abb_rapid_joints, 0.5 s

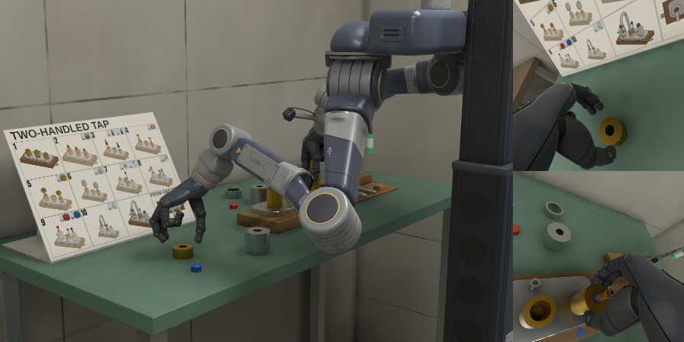R joints 16 81 -98 113 51 -112 130, 400 -75 105, 0 0 -100, 80 -60 0, 38, tips 15 20 124, 24 72 125, 6 72 125, -10 43 56, -22 42 51. L joints 107 43 -95 118 22 -77 37, 389 401 46, 0 0 -100, -86 -51 0, 59, tips 15 -10 124, 24 -83 125, 7 -84 125, -10 -40 66, -21 -39 59. Torso joints 573. Base. Camera -678 1372 487, 65 -74 -20, -75 -66 0
T_ROB_R: MoveAbsJ [16.4,80.5,-98.0,113.3,50.7,-112.2,130.3], vmax, fine, tool0;
T_ROB_R: g_MoveTo 37.7;
T_ROB_R: Set_thumb [15.1,19.5,124.4];
T_ROB_R: Set_index [23.7,72.5,125.1];
T_ROB_R: Set_middle [6.1,72.1,125.5];
T_ROB_R: Set_ring [-10.0,43.2,55.6];
T_ROB_R: Set_little [-21.9,41.8,51.2];
T_ROB_L: MoveAbsJ [106.6,42.5,-95.3,117.8,22.5,-76.8,36.5], vmax, fine, tool0;
T_ROB_L: g_MoveTo 58.6;
T_ROB_L: Set_thumb [15.1,-10.0,124.1];
T_ROB_L: Set_index [23.7,-83.2,125.1];
T_ROB_L: Set_middle [6.8,-83.8,125.3];
T_ROB_L: Set_ring [-9.7,-40.1,65.7];
T_ROB_L: Set_little [-21.5,-39.4,59.3];
Set_torso [573.1];
Set_base [0.0,0.0,0.0];

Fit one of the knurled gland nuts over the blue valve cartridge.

T_ROB_R: MoveAbsJ [16.4,80.5,-98.0,113.1,50.7,-112.2,130.2], vmax, fine, tool0;
T_ROB_R: g_MoveTo 47.6;
T_ROB_R: Set_thumb [15.1,14.9,124.6];
T_ROB_R: Set_index [23.8,76.5,125.3];
T_ROB_R: Set_middle [6.0,77.6,126.0];
T_ROB_R: Set_ring [-10.0,42.2,56.6];
T_ROB_R: Set_little [-21.4,41.3,51.6];
T_ROB_L: g_MoveTo 58.5;
T_ROB_L: Set_thumb [15.2,-10.0,124.2];
T_ROB_L: Set_index [23.7,-83.3,124.9];
T_ROB_L: Set_middle [6.8,-83.9,125.3];
T_ROB_L: Set_ring [-9.7,-40.1,65.6];
T_ROB_L: Set_little [-21.1,-39.1,59.4];
